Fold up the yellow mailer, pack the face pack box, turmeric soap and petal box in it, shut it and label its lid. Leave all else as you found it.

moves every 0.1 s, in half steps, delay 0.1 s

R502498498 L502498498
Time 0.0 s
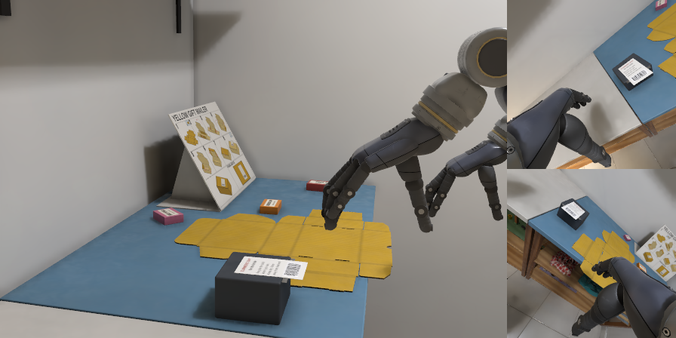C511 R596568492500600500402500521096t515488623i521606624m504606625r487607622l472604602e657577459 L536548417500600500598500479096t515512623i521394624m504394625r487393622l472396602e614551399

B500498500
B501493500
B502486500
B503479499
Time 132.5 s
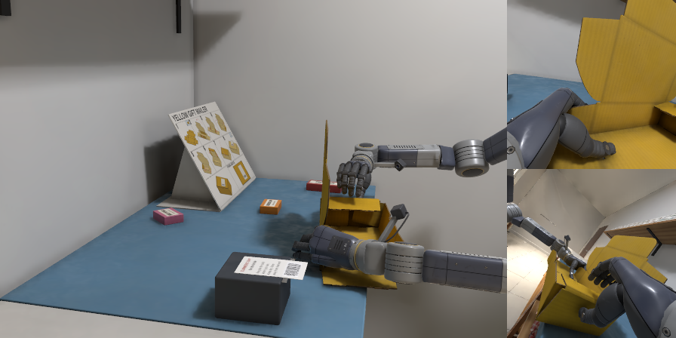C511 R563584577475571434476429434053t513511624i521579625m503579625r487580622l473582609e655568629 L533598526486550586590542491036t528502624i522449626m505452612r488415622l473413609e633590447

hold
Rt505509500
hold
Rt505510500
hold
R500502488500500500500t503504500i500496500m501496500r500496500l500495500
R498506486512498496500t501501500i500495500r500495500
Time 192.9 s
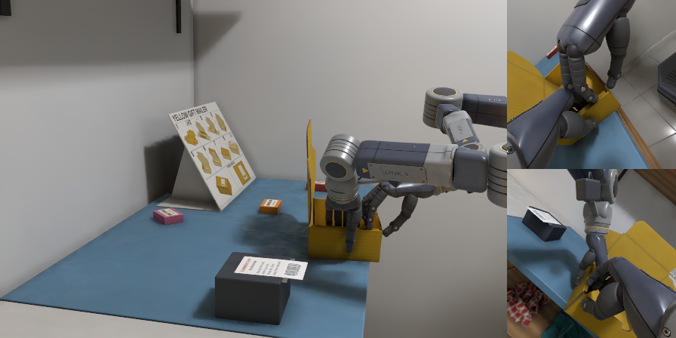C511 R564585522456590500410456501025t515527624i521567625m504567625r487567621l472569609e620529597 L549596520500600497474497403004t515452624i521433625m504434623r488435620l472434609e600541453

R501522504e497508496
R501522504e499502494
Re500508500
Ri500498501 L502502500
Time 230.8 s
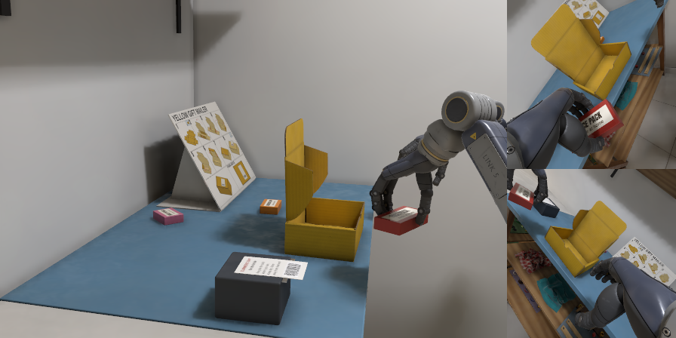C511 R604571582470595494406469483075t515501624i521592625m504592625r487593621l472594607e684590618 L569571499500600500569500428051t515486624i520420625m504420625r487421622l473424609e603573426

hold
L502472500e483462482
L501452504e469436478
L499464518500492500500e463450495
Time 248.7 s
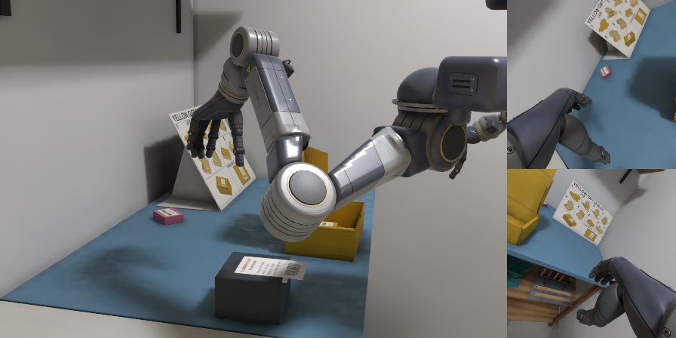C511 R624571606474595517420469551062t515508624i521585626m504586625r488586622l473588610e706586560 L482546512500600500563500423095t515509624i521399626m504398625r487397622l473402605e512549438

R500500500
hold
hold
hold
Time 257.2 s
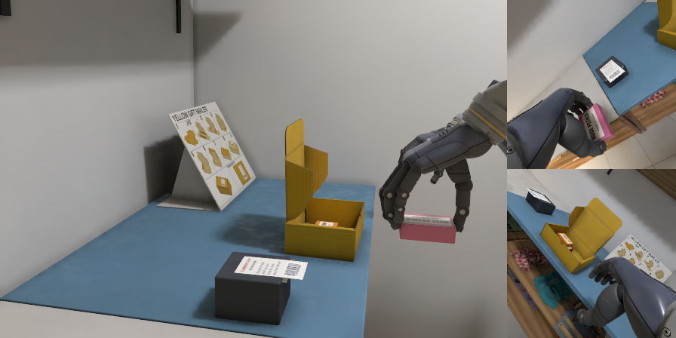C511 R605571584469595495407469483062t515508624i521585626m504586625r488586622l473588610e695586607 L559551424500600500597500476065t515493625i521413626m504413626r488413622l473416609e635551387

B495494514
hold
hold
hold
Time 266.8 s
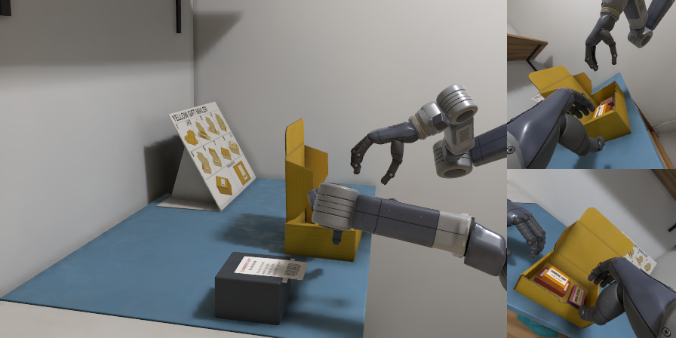C511 R564562549471595509409469527049t515515624i521579626m504579625r488580622l473582609e630562600 L539583513510580559493559420050t515486624i521421626m504421625r487420622l473418609e597567429

R502498500 L510520529
R502498502500500500500
hold
hold
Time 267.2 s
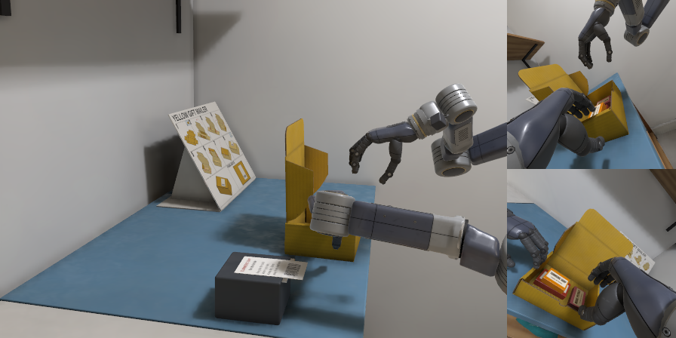C511 R564562549470595509409469527049t515515624i521579626m504579625r488580622l473582609e630561600 L540586516510581558493559420050t515486624i521421626m504421625r487420622l473418609e597569431

hold
hold
L504498501
L505498503
hold
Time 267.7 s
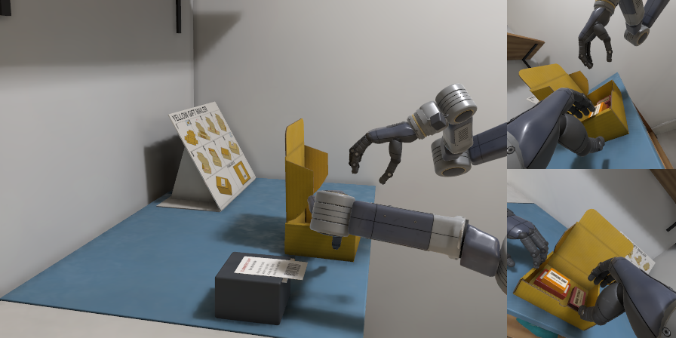C511 R564562549470595509409469527049t515515624i521579626m504579625r488580622l473582609e630561600 L540585517510581558493559419050t515486624i521421626m504421625r487420622l473418609e597569430

hold
hold
R486470502501500504500t500508500i500491500m500491500r500491500l500492500 L504512501
R466436503501500508500t500512500i500488500m500488500r500488500l500489500 L505524503
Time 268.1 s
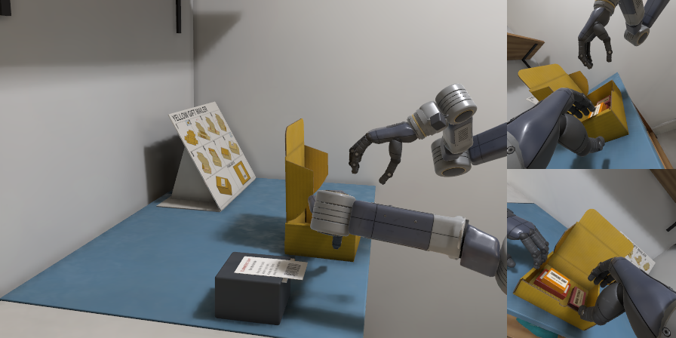C511 R562560549469595509409468527046t515516624i521577626m504578626r488578622l473580609e629560599 L540587517510581558493559419050t515486624i521421626m504421625r487420622l473418609e597569431

R448414505503500510500t500511500i500489500m500489500r500489500l500489500 L505526503
R437404509503500510500t500505499i500497499m500499499e466432489 L505522503
R424408519t500501500i500498500m500498500e470430488 L503520504
R413420527501500504500t500502499i500497499e475440483 Lm500503501
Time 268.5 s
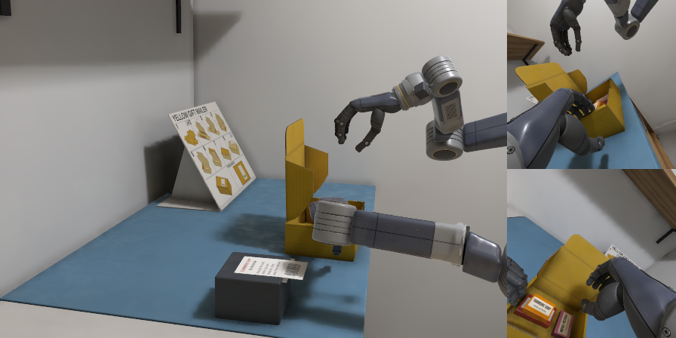C511 R548540551464593511411463527027t515526624i521568625m504569625r488567622l473569609e621546596 L541589517509580560493560421053t515486624i521418626m504417625r487419622l473418609e598571432

R411448529t501510498i500493499m500495499e481458480 Lm500504501r500501500
R415474528t500502500i500499500m500499500e485468482 Li499504500m500505501r500502500
R429496524500498498500t501507499i500497499m500498499e490484483 Lm499506501
R446512520499496494500t499496502i500504501m500501501e492492485 Li499505499
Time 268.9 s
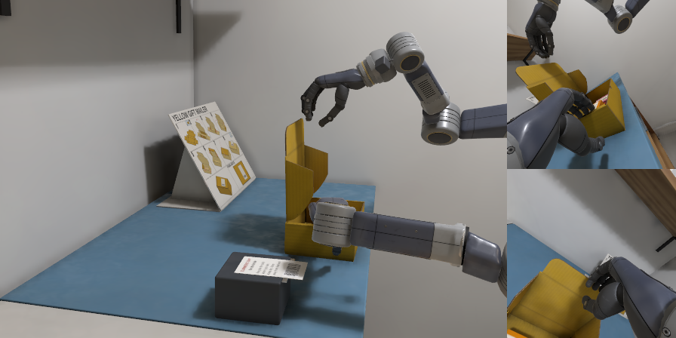C511 R530532557465593511411463526018t515531623i521563625m504566625r488567622l473569609e617538592 L541589517509579560493561421053t515486624i521418626m504418625r487419622l473418609e598571432

R462526516497488482500m500501500 Li500505499m500507501r501502499
R473532510498480472500t499495501i500503501 Li500505499r501502499
R487524506499486480500t500498500 Li500505500m500507500
Li500505500m500508500
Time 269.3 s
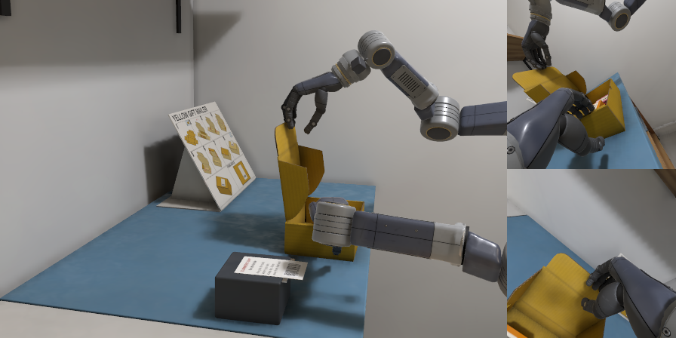C511 R524538559479598507404478517023t515528625i521566625m504566625r488567622l473569609e616535589 L541589517509579560493561421052t515486624i521419625m504418626r488421621l473418609e598571432

Li500506500
R500500502500500500500m500501501 Lm500508500
Lr499500500
R500498500 Li500506500m500509500r499499501
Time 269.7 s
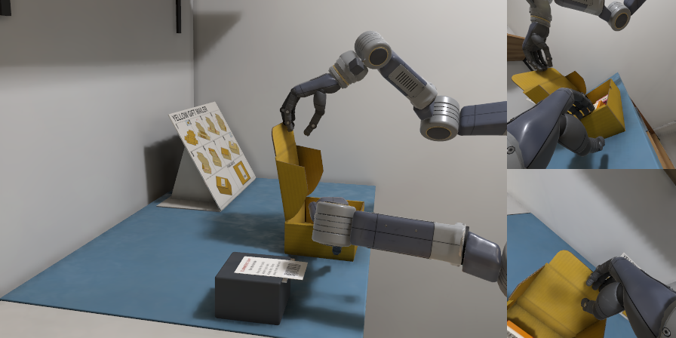C511 R524538559479598507404478516023t515528624i521566625m504566625r488567622l473569609e616535589 L541589518509579560493561421052t515486624i521420625m504419625r488421621l473418609e598571432

hold
hold
R500500500 Li500506500
Lm500509499
hold
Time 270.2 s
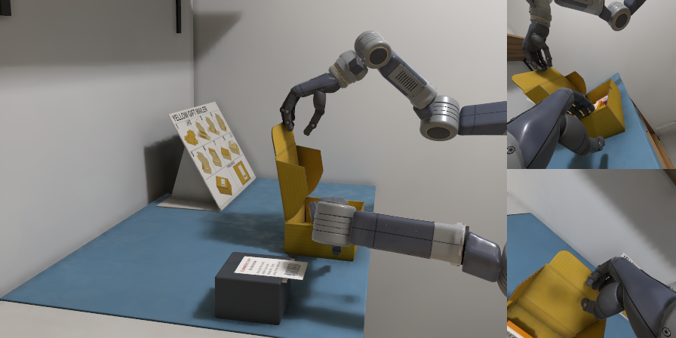C511 R524538559479598507404478516023t515528624i521566625m504566626r488567622l473569609e616535588 L541589518509579560493561421051t515486624i521420626m504420625r487420622l473418609e598571432

hold
Lm501509499
Rt500501500i500499500m500499500r499499500l500499500
Rt500505500i500495500m500494500r499494500l500495500
R500500500i500495500 Li499506499m500509500
Rt500505500i500494500m500494500r500494500l500495500 L504516499
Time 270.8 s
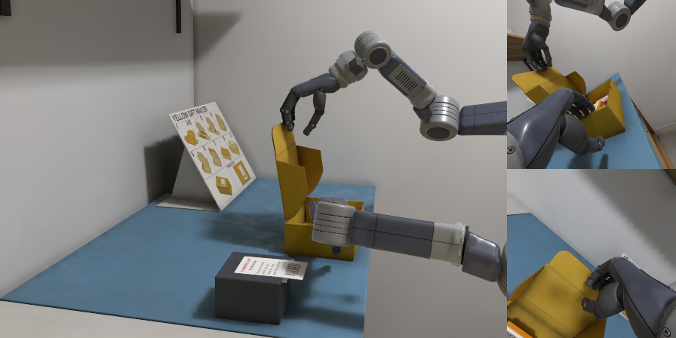C511 R524538559479598507404478516018t515530625i521563626m504563626r487564622l473566609e616535588 L541589518509579560493561421050t515486624i521421626m504420625r487420622l473418609e598571432

Rt500505500i500494500m500494500r500494500l500494500
Rt500505500i500494500m500495500r500494500l500494500
Rt500505500i500494500m500494500r500494500l500494500 Li500505499
Rt500505500i500494500m500494500r501494500l500494500
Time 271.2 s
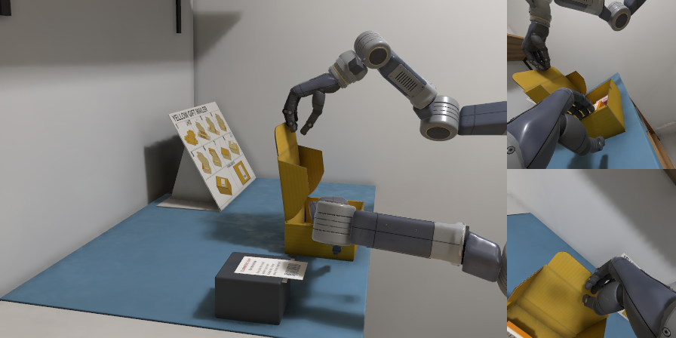C511 R524538559479598507404478516004t515536625i521556626m504555626r487556622l473559609e616535588 L541589518509579560493561421050t515486624i520422625m504421625r487420622l473418609e598571432

Rt500505500i500495500l500494500 Li500504500
Rt500505500
Rt501510497i500493498m500497499
Rt501515494i499491496m500497498
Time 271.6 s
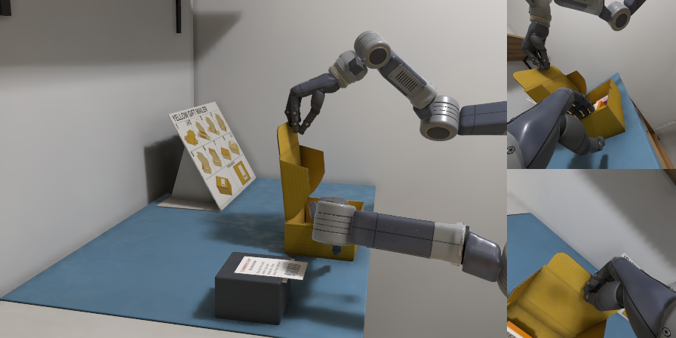C511 R524538559479598507404478516000t515541625i521552626m504550626r488551622l473553610e616535588 L541589518509579560493561421050t515486624i521421625m504421625r487420622l473418609e598571432

Rt501512495i499493497 Li501504500
Rt501508497i499495498m500499499
Rt501503499i500496499m501500500 Lm501508499
Rt501502499i500497499
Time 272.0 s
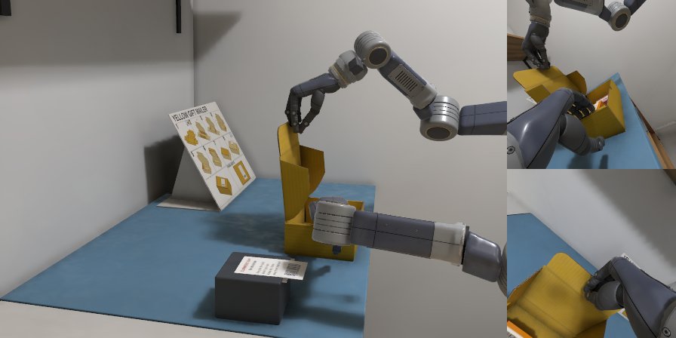C511 R524538559479598507404478516000t515543624i521552626m504549625r488551622l473553609e616535588 L541589517509579560493561421050t515486624i521421626m504420625r487420622l473418609e598571432

Rt500502499
Rt500503499
Ri500497499
R500488500t500501499i500499499m499502500r499502500l499503500 Li499504499
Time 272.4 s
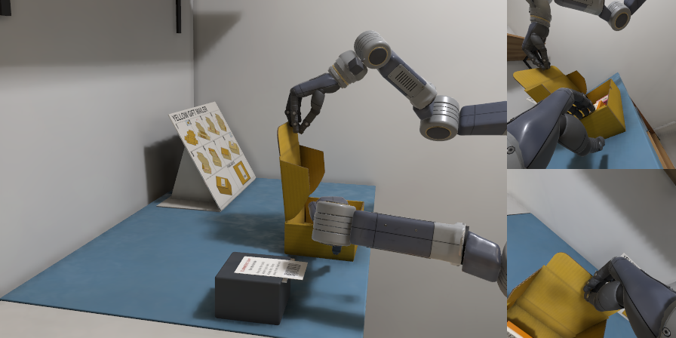C511 R524538559479598507404478516000t515542624i521552626m505549625r488551622l473553609e616535588 L541589518509579560493561421050t515486624i522421626m504420625r487420622l473418609e598571432

R500468500t500492500i500510501m499511501r499508500l499509500
R502458500t500484501i501515501m499516502r499519501l499516500
R502458500t500482501i500516501m500517501r501514500l501517500 Lm500508499
R502470500t500488500i499511499m500512499r501508499
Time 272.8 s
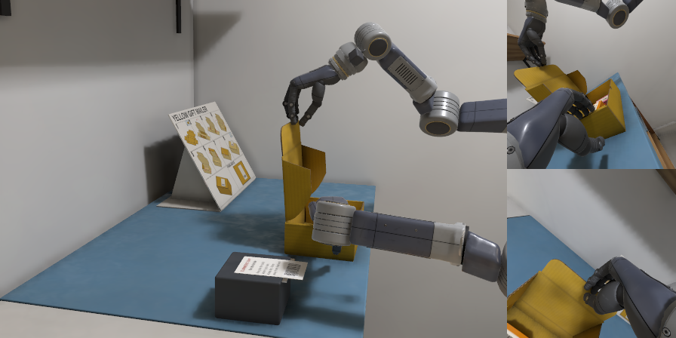C511 R524531559479598507404478516016t515531625i522563627m504562626r487564623l472565610e615530586 L541589518509579560493561421050t515486624i521421625m504420625r487420622l473418609e598571432

Rm500506499r500504499 Li500503500
hold
R500500502r500503500
hold
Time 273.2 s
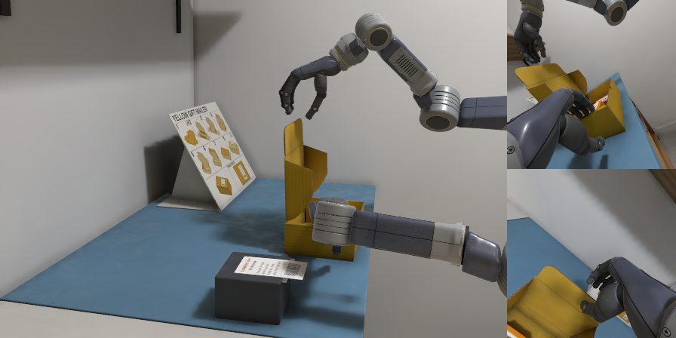C511 R524529559479598507404478516032t515523624i521570625m504570625r487570622l473573609e614529586 L541589518509579560493561421050t515486624i521421625m504420625r487420622l473418609e598571432

Lm500509500
Li500504501
hold
Ri500499500m500499500r500499500
R496506503t500503500i500498500r500498500l500498500
R489516506498498498500t501510498i500495499m500497499 Li500504499
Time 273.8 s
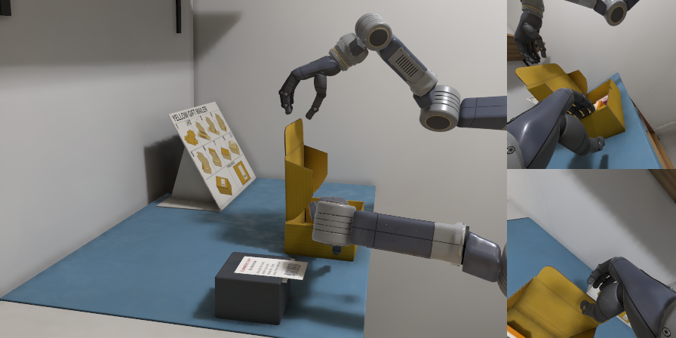C511 R523529559479598507404478516031t515523624i521570625m504570625r488570622l473572609e614529586 L541589517509579560493561421051t515486624i521421626m504420625r487420622l473418609e598571432

R486524504t500504500i500498500m500499500
R494530503t501509498i500495499m500497499
R500532502t500496501i500501500m500500501
R502530502
